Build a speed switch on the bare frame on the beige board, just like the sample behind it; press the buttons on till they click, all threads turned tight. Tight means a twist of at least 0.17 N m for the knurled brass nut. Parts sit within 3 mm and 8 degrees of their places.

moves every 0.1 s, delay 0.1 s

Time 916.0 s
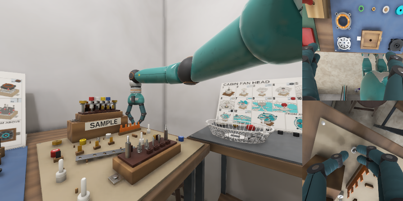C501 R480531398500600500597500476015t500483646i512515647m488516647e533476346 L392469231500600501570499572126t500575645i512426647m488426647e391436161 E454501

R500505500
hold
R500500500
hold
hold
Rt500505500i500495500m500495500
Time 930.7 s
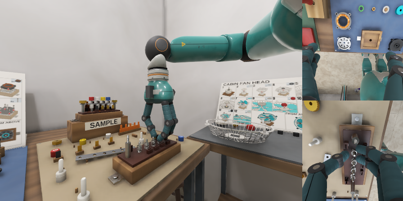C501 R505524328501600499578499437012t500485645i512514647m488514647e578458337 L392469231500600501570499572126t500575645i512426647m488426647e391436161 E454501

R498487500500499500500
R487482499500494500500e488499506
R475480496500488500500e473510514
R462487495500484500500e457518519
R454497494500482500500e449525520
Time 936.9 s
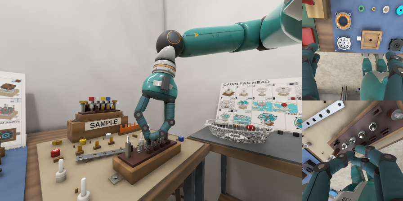C501 R500521315479596482596524516000t500494645i512513647m488503643e585451331 L392469231500600501570499572126t500575645i512426647m488426647e391436161 E454501

hold
R500501500
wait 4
R500501500
hold
R500501500
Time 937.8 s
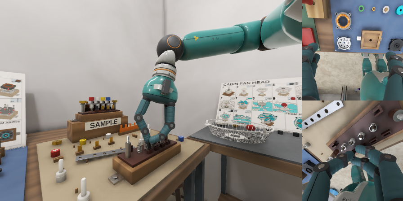C501 R500522315478596481596525515000t500494645i512513647m488503643e585451331 L392469231500600501570499572126t500575645i512426647m488426647e391436161 E454501

R500501500
R500502500
R500502500501500499500
R500501500503500496500
R499500500504500495500
R499499500505500496500
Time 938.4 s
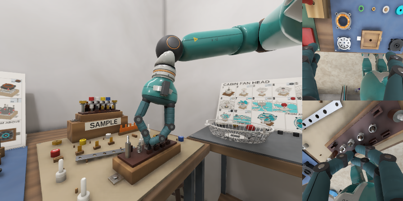C501 R500523315482597484596521516000t500494645i512513647m488503643e583454334 L392469231500600501570499572126t500575645i512426647m488426647e391436161 E454501

R499499499504500497500
R500500500503500497500
R500501500502500498500
hold
R499501500501500499500
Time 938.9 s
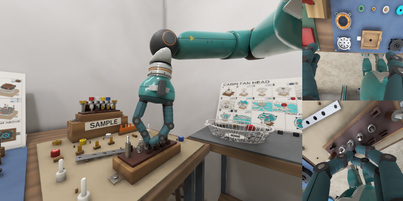C501 R500523315486598489597515517000t500494645i512513647m488503643e580457336 L392469231500600501570499572126t500575645i512426647m488426647e391436161 E454501

R499501499503500497500
R498502499504500496500
R498502499504500497500
R499501499503500498500
R499501499503500498500t500501498m500496498
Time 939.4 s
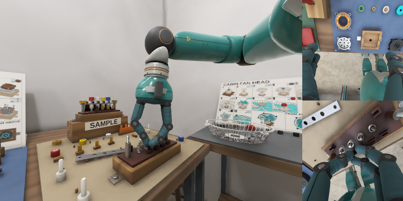C501 R499524315491599495598510518000t500494645i512513647m488503643e575461339 L392469231500600501570499572126t500575645i512426647m488426647e391436161 E454501

R499501499503500498500m500495497
Rm500493496
Rt500504497m500492495
Rt500505498m500491495
Rt500507498m500491495
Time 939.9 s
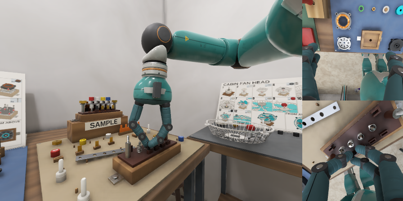C501 R499524314493600498598507518000t500492644i512513646m488502642e573463340 L392469231500600501570499572126t500575645i512426647m488426647e391436161 E454501

Rt500499499m500508503
Rt500495498m500510504
Rt500497497m500510504
Rt500495498m500511503
Rt500497502
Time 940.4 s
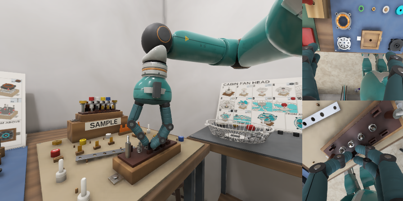C501 R499524314493600498598507518005t500490642i512513646m488511646e573463340 L392469231500600501570499572126t500575645i512426647m488426647e391436161 E454501

Rt500497503m500503500
Rt500499503
Rt500499503m500498500
Rt500500503
hold
Rt500498503
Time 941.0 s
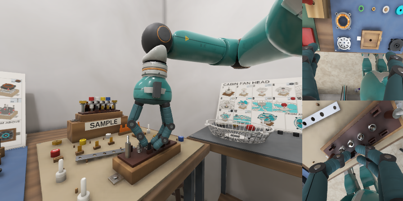C501 R499524314493600498598507518008t500488645i512513646m488515647e573463340 L392469231500600501570499572126t500575645i512426647m488426647e391436161 E454501

Rt500496502
Rt500493501
R499497500t500494499i500502500m500501500
R499491500t500494498
R493485502t500494499i500502500
R482480505500500499500
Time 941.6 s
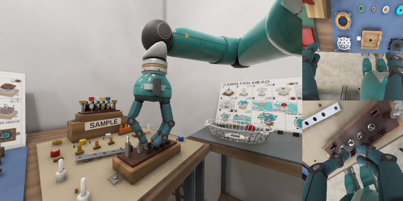C501 R498520315493600498598507518015t500483645i512515647m488515647e572462341 L392469231500600501570499572126t500575645i512426647m488426647e391436161 E454501

R470484509500500498500t500500501
R460493512
R454501513500500498500
R453505513501501498500
R453506513t500501500
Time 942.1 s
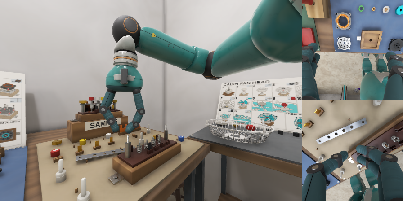C501 R479517320496600497598504518015t500483646i512515647m488515647e553471346 L392469231500600501570499572126t500575645i512426647m488426647e391436161 E454501

R453506514501500499500
R454506514501500498500
R455506513
R462506510501500499500
R475507507
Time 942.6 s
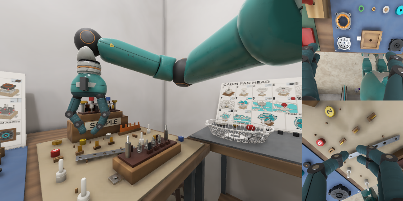C501 R455520328500600499598500517015t500484646i512515647m488515647e528477346 L392469231500600501570499572126t500575645i512426647m488426647e391436161 E454501

R487506505
R495503502501500501500
hold
hold
hold
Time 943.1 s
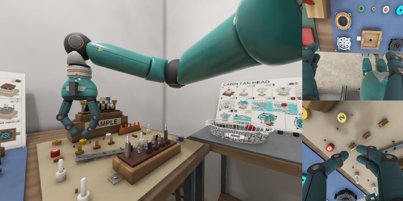C501 R450522329500600500598500518015t500484646i512515647m488515647e521478344 L392469231500600501570499572126t500575645i512426647m488426647e391436161 E454501

R500506500t500503499i500498499m500498499
R499513500t500506498i500496499m500496499
R499520500t500501500i500499500m500499500
R500522500
R500518500
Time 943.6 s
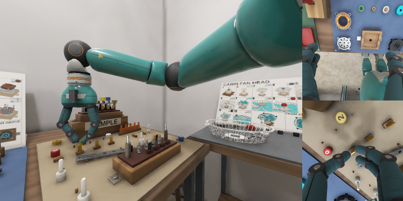C501 R450528329500600500598500518009t500487645i512513646m488513646e521480344 L392469231500600501570499572126t500575645i512426647m488426647e391436161 E454501

R500511499
R500506500
hold
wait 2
Rt500509498i500499500m500490496
hold
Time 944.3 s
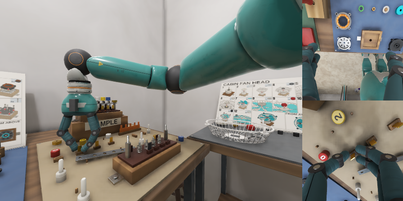C501 R450532329500600500598500518011t500485645i512514646m488514646e522483344 L392469231500600501570499572126t500575645i512426647m488426647e391436161 E454501

Rm500490496
Rm500493497
Rt500504499m500493497
Rt500505499m500493497
Rt500506499m500493498
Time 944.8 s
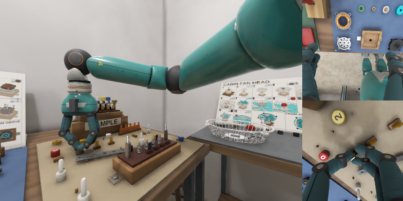C501 R450532329500600500598500518000t500493644i512513646m488504643e522483344 L392469231500600501570499572126t500575645i512426647m488426647e391436161 E454501

Rt500507499m500493498
hold
Rt500506497m500491495
hold
hold
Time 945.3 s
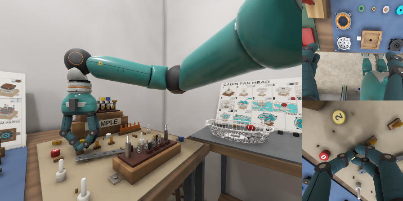C501 R449532329500600500598500518000t500495645i512513646m488504644e522483344 L392469231500600501570499572126t500575645i512426647m488426647e391436161 E454501

R501494500
R503486499
R516480497499500502500
R532480495497500504500
R544484494496500505500e550487508
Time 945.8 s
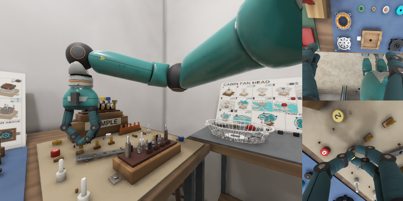C501 R454526328498600499598502518000t500494645i512513646m488503643e530480346 L392469231500600501570499572126t500575645i512426647m488426647e391436161 E454501

R549488493496500505500
R551490492496500504500
R551490491495500504500
R551490491495500505500
R551490492495500505500
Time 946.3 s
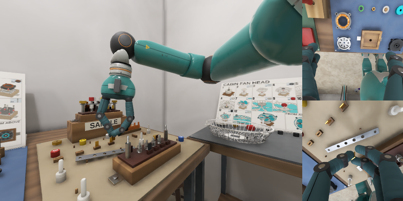C501 R480520323488599491598513517000t500494645i512513646m488503643e563470344 L392469231500600501570499572126t500575645i512426647m488426647e391436161 E454501

R549492492496500504500
R545494492496499504500
R533500494497499503500
R521506497498500502500
R510506499
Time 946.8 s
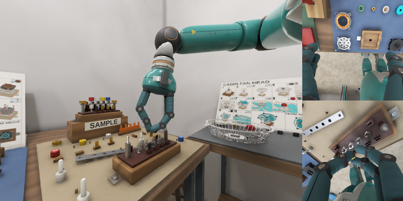C501 R501517320481597486596521516000t500494645i512513646m488503643e586450330 L392469231500600501570499572126t500575645i512426647m488426647e391436161 E454501

R503502500499500500500
hold
R500500501
hold
R500501500
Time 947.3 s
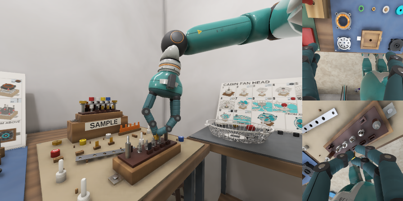C501 R504518319480597485596522515000t500494645i512513646m488503643e588446327 L392469231500600501570499572126t500575645i512426647m488426647e391436161 E454501

R499503500
R499506500501500500500
R499507500
R498506499501500499500
R499504500
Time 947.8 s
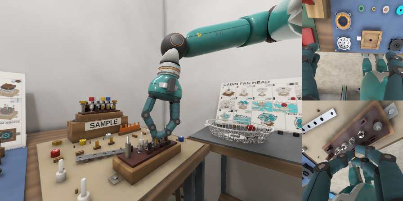C501 R504521319481597485596522516000t500494645i512513646m488503643e588447328 L392469231500600501570499572126t500575645i512426647m488426647e391436161 E454501

hold
hold
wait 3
R500501500
R500501500499500500500
R500501500499500499500
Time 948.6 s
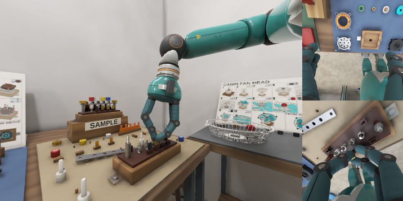C501 R504522319481597485597521516000t500494645i512513646m488503643e587448329 L392469231500600501570499572126t500575645i512426647m488426647e391436161 E454501

R499501500
R499502500
R500502500
R500501499501500498500
R500501499503500497500t500500499m500497499
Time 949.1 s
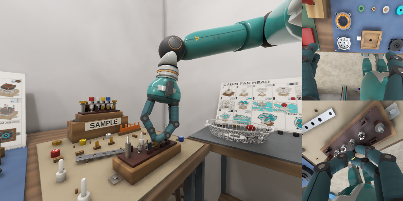C501 R504522319482597485597520516000t500494645i512513646m488503643e587449330 L392469231500600501570499572126t500575645i512426647m488426647e391436161 E454501

R500500500503500497500t500500498m500496498
R500500501503500498500t500500497m500494496
R499500500502500498500t500502497m500492495
R499501500t500504497m500491495
R500501500t500507498
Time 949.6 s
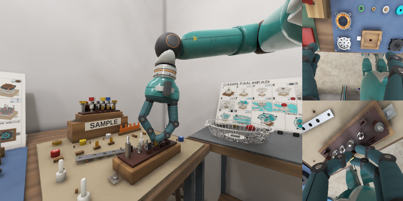C501 R503523319487599490598514517000t500492643i512513646m488501641e584454333 L392469231500600501570499572126t500575645i512426647m488426647e391436161 E454501

R501502499501500499500
R500501498504500497500
R499502498506500495500t500503500m500500501
R499502499506500495500t500505500
R500500500500500500500t500507500
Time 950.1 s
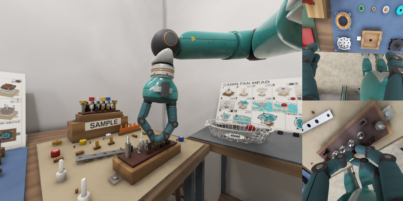C501 R503523319493600497598508517000t500493644i512513646m488502642e580459336 L392469231500600501570499572126t500575645i512426647m488426647e391436161 E454501

Rt500508499m500498500
Rt500507498m500495498
Rt500505497m500491496
hold
hold
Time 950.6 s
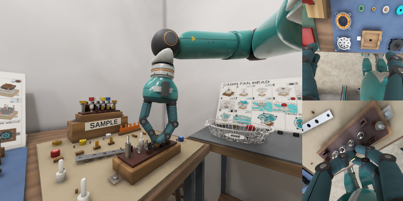C501 R503523319491599495598510517000t500495645i512513646m488504644e582458335 L392469231500600501570499572126t500575645i512426647m488426647e391436161 E454501

hold
R500498500
R500496500
R500495500
R500495500
R500495501
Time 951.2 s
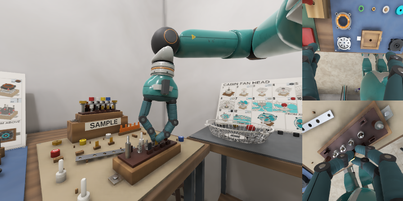C501 R503521319491599494598510517000t500495645i512513646m488503644e582457335 L392469231500600501570499572126t500575645i512426647m488426647e391436161 E454501

R500494501
R500494500
R500495500
hold
hold
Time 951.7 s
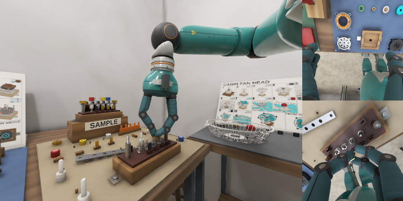C501 R503519319491599495598510517000t500495645i512513646m488503644e582456335 L392469231500600501570499572126t500575645i512426647m488426647e391436161 E454501

hold
R501502499498500502500
R501504500496500504500
R501505500494500506500
R501505501493499507500
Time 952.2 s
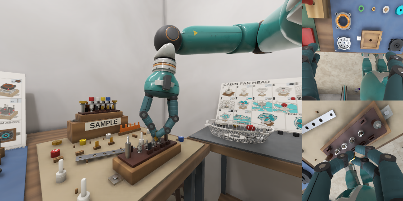C501 R503520319487599491598514517000t500495645i512513646m488503644e584453333 L392469231500600501570499572126t500575645i512426647m488426647e391436161 E454501

R501504501494500506500
R501503501496500504500
R500502501498500502500
R500502500498500502500
R501503500
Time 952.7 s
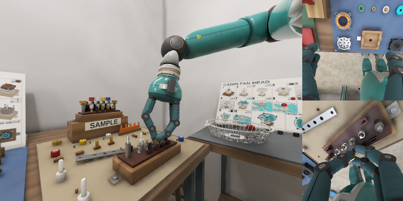C501 R503522319479596482596524515000t500495645i512513646m488503644e588446327 L392469231500600501570499572126t500575645i512426647m488426647e391436161 E454501

R501503500499500501500
R500502500
hold
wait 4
R500501500
R500501500501500501500
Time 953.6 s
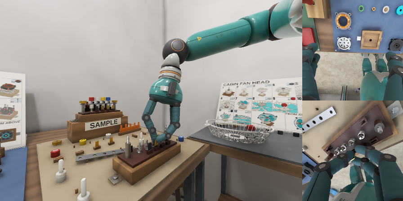C501 R504522319478596481596525515000t500495645i512513646m488503644e588446327 L392469231500600501570499572126t500575645i512426647m488426647e391436161 E454501

R500501500
R501501500501500501500
R500502500
R500501500501500499500
R500500500503500496500
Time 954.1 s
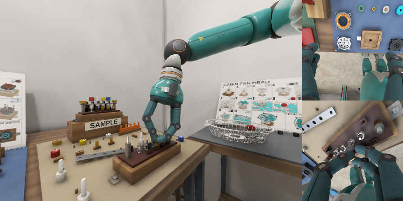C501 R504523319476596483595526515000t500494645i512513646m488503643e588445327 L392469231500600501570499572126t500575645i512426647m488426647e391436161 E454501

R499500499505500495500
R499500500506500496500
R500501500505500496500
R500501500503500497500
R499501500502500498500
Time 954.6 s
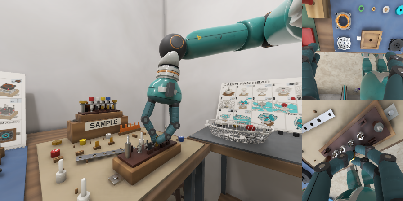C501 R504523319484598491597517517000t500494645i512513646m488503643e586451331 L392469231500600501570499572126t500575645i512426647m488426647e391436161 E454501

R500501500
R500501500501500499500
R499501499502500497500
R499500499503501496500
R499500499503501497500
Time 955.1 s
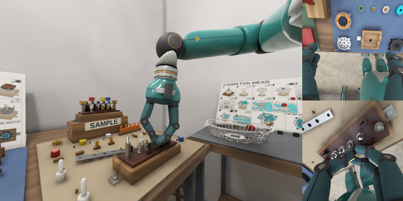C501 R504524319487599493597514518000t500494645i512513646m488503643e584454333 L392469231500600501570499572126t500575645i512426647m488426647e391436161 E454501

R499500499502500497500
R499500499502500497500
R499500500502500498500
hold
hold
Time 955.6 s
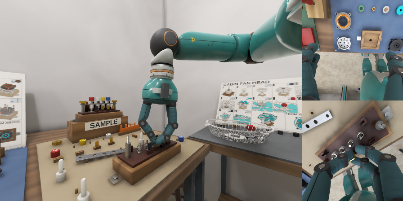C501 R503524319492600498598508518000t500494645i512513646m488503643e580460337 L392469231500600501570499572126t500575645i512426647m488426647e391436161 E454501

hold
Rt500493500m500508502
Rt500495498
Rt500495498m500508502
Rt500495499m500509502
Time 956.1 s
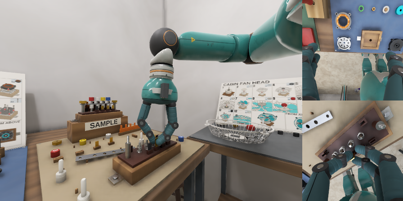C501 R503524319492600498598508518002t500491645i512513646m488507644e580460337 L392469231500600501570499572126t500575645i512426647m488426647e391436161 E454501

Rt500497502
Rm500504501
Rt500499503
Rt500498502
Rt500497502m500499500
Rt500496502
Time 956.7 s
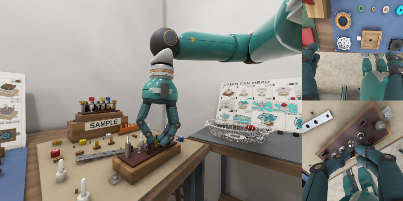C501 R503524319492600498598508518009t500488646i512513646m488515646e580460337 L392469231500600501570499572126t500575645i512426647m488426647e391436161 E454501

Rt500495501
hold
R499500500t500495499i500503500m500502500
R499493500
R496485501t500494500
R483481507500500499500
R468483513500500498500t500499500
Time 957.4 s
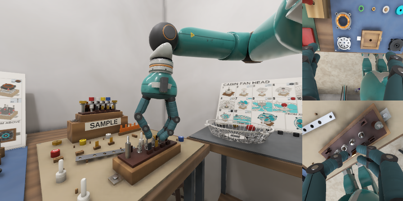C501 R502520319493600498598508518016t500482645i512515646m488516646e580459337 L392469231500600501570499572126t500575645i512426647m488426647e391436161 E454501

R456492518500500497500t500501500
R451501520
R449506520501501498500
R449507520501501498500e446514506
R450508520501500498500e450501502
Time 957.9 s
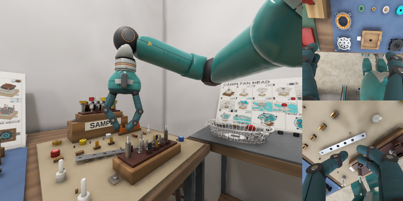C501 R475518330498600498598503517016t500483645i512515646m488516646e547477347 L392469231500600501570499572126t500575645i512426647m488426647e391436161 E454501

R453507520502500498500e454499499
R463508516e466502498
R476509510501500500500
R489506506
hold
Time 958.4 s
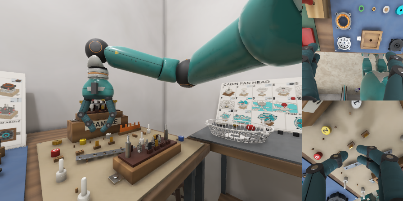C501 R458522337500600500598500517016t500483645i512515646m488516646e531478346 L392469231500600501570499572126t500575645i512426647m488426647e391436161 E454501

R500501500500500500500
hold
hold
R500506500t500502500i500499500m500498500
R500513500t500503499i500498499
